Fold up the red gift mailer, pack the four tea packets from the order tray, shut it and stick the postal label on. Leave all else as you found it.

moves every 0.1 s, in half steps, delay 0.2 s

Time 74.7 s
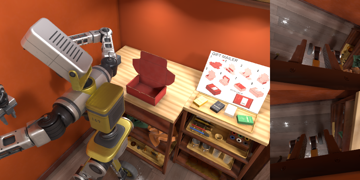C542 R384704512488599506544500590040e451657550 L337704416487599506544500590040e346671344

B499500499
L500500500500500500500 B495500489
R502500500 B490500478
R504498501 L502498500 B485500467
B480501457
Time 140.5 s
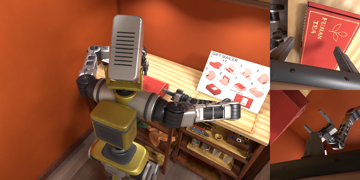C542 R542726493420501560447450431000e608681408 L508727525501600499556500583079e437668514

R509494551532526435500 L442496551476434477500
R511494552527522430500 L440496552474430476500
R510494547522518427500 L439494554474430476500
R509496545516512428500 L439494556474430476500e434506475
R512498541511508429500e487524522 L439494556474428478500e438502472
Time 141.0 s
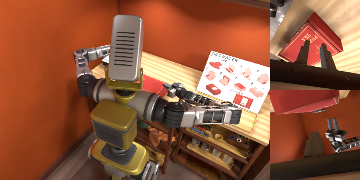C542 R545724507442523578421508439000e608684404 L493726537527595487503513599026e417672510

R510496541507500430500e488506538 L438496558474428478500
R505500534498494432500e493474554 L436494560476430478500
R503498533494490435500e492446566 L436494560476430478500
R500498529491484437500e487432569 L436494562474428478500
R498500526488476440500 L436494562474428478500
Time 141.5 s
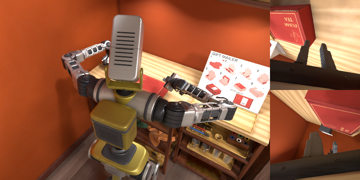C542 R546723518466548581444559442000e606686413 L475724554555584493446541574026e400674503

R495502522483468445500 L435494564476430478500
R492500519480462449500 L435494564478430477500
R490500516478456452500 L433496563479430475500
R489500514477450456500 L431494565481430475500
R485498511477442462500 L430494567481432475500
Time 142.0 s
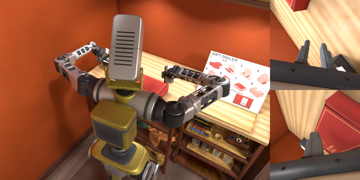C542 R545723524478573564499566425000e600665431 L457723571569571518427567514026e391675497

R480498508476436470500 L429494564483432474500
R478498506476432477500 L429494564486434472500
R479498502481436484500 L439494554489444475500
R484498501486448491500 L452496543494456480500
R490498500491464494500 L465498527497470487500
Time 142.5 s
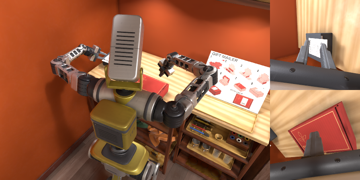C542 R541723527475591532560541431000e588659444 L438721589563559550455581462026e387675493

R494500501495478497500 L480498516497482493500
R498500502498488500500 L492498509498492498500
R500500500500496500500
hold
hold
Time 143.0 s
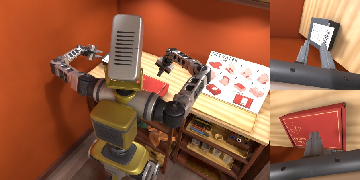C542 R538722527471594520577535446000e582661450 L431720595557555561471583452026e386675492

L505526503509500496500
L509550506516500491500
L507560508519500490500
L507556508519500490500
L508550510514500491500
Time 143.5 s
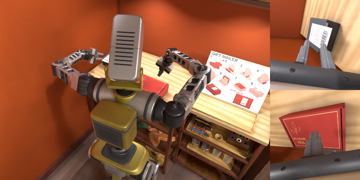C542 R539722527472594520577535446000e582661450 L432726595559550564474586457026e387679492

L512540513512500492500
L517528518
L519518518
L517510518
L513508515
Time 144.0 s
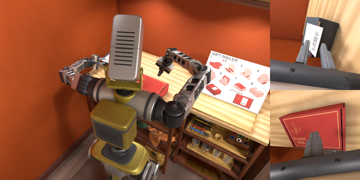C542 R539722527472594520577535446000e582661450 L436738599562537569481593468026e394693493

L508506510
L505502505
L502500502
hold
hold
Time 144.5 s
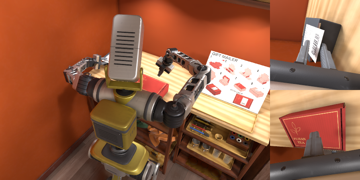C542 R539722527472594520577535446000e582661450 L438740602562537569481593468026e400695497

L500500500500500500475
hold
hold
hold
hold
hold
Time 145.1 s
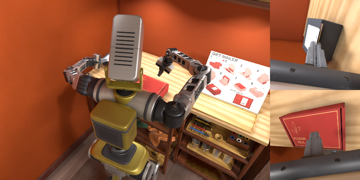C542 R539722527472594520577535446000e582661450 L438739602562536570481593469000e400694497

L503496505493500505500
L505478507489500506500
L506460510490500506500
L506450510
L501442504
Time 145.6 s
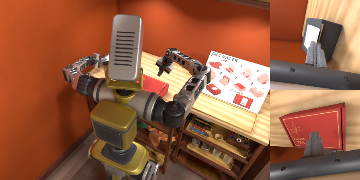C542 R538722527472594520577535446000e582661450 L438737603561540568479591465000e399691497

L500438502502500498500
L498442498505500497500
L497450493507500495500
L495466493507500495500
L497480495505500497500
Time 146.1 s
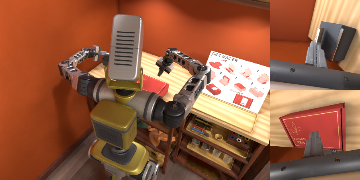C542 R539722527472594520577535446000e582661450 L439721604561541568479591465000e394682497

hold
hold
hold
L523500476504502499500
L549498451509504496500
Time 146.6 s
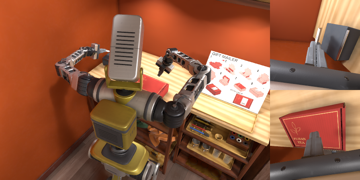C542 R539722527472594520577535446000e582661450 L438716603562537570481593468000e391681495

L567498435511504494500
L576498424510504492500
L580498421508504491500
L580498421508504491500
L580500421506504493500
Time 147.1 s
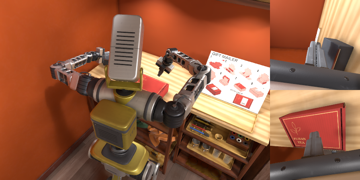C542 R539722527472594520577535446000e582661450 L452716589565529570484596475000e384682489

L580502421504504493500
L580498421504502493500
L579500419501502494500
L578500421e513526505
L580502421497502497500
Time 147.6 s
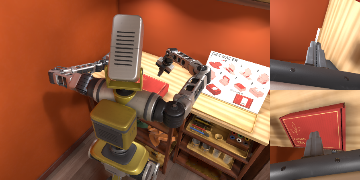C542 R539722527472594520577535446000e582661450 L472716569568522570489597480000e382687484

L580504421496502499500
L578502421496502501500
L578504421495502503500
L578504421495502505500
L578504421494502509500
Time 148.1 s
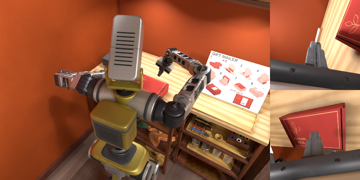C542 R539722527472594520577535446000e582662450 L494716547569521569491597479000e389696487

L576504422494502511500
L566504432494502509500
L552502448496500507500
L534502464499500506500
L519502479499502504500e525504507
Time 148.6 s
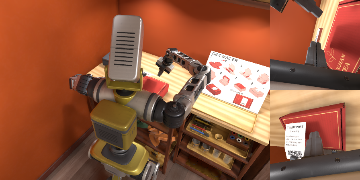C542 R539722527472594520577535446000e582662450 L516718524568531566483595473000e407708493

L508502491
hold
hold
L500500500
L500502500
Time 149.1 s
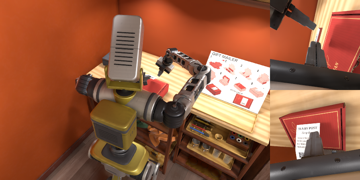C542 R539722527472594520577535446000e582662450 L522718518568533565480594472000e414711494

L500516500
R498502502 L500530500
R487508512 L500532500
R473514521 L500530500498500502500
R462522526 L500530500492500507500
R459528528 L498530498483500511500
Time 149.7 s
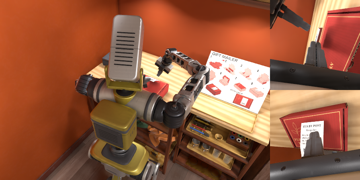C542 R537723528472594520577535446000e580662451 L522724518568534565480594472000e413713492

R473536519 L497532497476500515500
R490542506 L495534495473500519500
R500544500 L495534493481500514500
R502542498 L494530490490500508500
R500534500 L495518493
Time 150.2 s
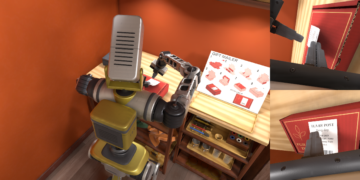C542 R530733533472594520577535446000e572668456 L521733518562553558469584456000e415711494

R500528500 L498506498498500502500
R500520500
R500512500
hold
hold
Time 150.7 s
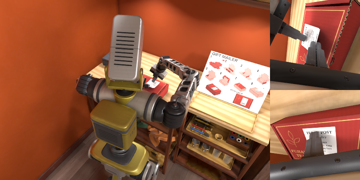C542 R530740533471594520577535446000e571673456 L520736516561557556467582453000e415712494

L500500500500500500517
hold
hold
hold
L498498500
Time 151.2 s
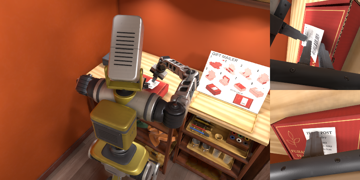C542 R530740533472594520577535446000e571673456 L520736516561557556467582453017e416712494

L491492494
L483484486
L474476476
R500502500 L469472471
R498492498 L467470470
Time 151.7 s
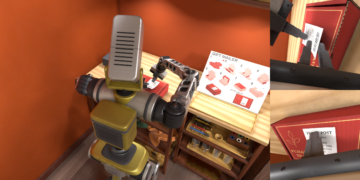C542 R530740533472594520577535446000e571673456 L517733514561557556467582453017e414711494

R492486488 L458472487500500500540
R483486476 L442472514500500500540
R478494469 L430474532500500500538
R476504468 L427474535
R485512476 L429474536
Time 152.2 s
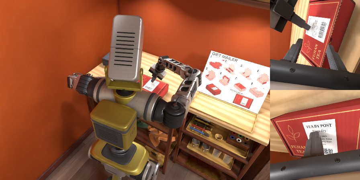C542 R527738529472594520577535446000e573671455 L505725512561557556467582453070e403705493

R492516488 L429472536
R498514498 L434474533
R500508500 L445480527
R500500500 L461486520
R498490498 L477492513
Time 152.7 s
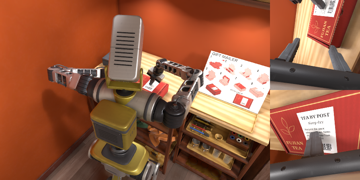C542 R525740525472594520577535446000e575671454 L485718521561556556467582453070e382683485

R492484488 L488496508
R483486476e509476496
R478496469
R478504469
R483512476 L500500500
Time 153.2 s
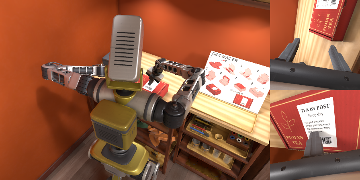C542 R522738521472594520577535446000e577668453 L481717523561557556467582453070e377675481

R492518490
R498516498
R500508500
hold
hold
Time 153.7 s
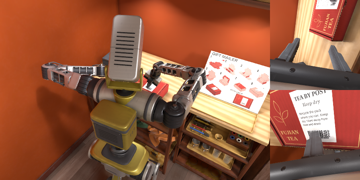C542 R519741518472594520577535446000e578667453 L481716523561556556467582453070e377675481

R508472490498500500540
R521440478498500500540
R537434463500500500540
R550448447500500500533
R558456441
R558456441
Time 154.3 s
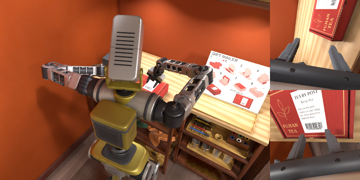C542 R524731513472594520577534446046e584661448 L481717523561556556467582453070e377675481

R556456440
R556458440e545472432
R548462449
R537470459
R524482474
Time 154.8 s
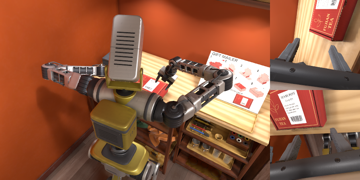C542 R541718495472594520577535446070e599654430 L481716523561556556467582453070e377675481

R515490487
R508496493
hold
hold
hold
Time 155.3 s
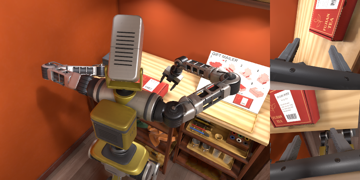C542 R546714490472594520577534446070e604652422 L481717523561557556467582453070e377675481

hold
hold
hold
hold
hold
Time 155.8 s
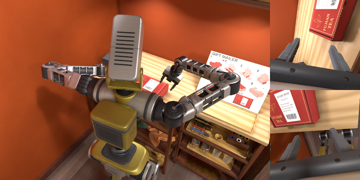C542 R545714490472594520577534446070e603652422 L481717523561556556467582453070e377675481

hold
hold
hold
hold
hold
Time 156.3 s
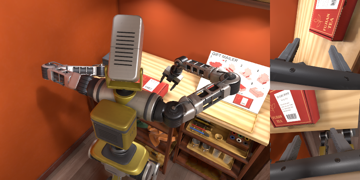C542 R545714490472594520577534446070e603652422 L481717523561556556467582453070e377675481

done
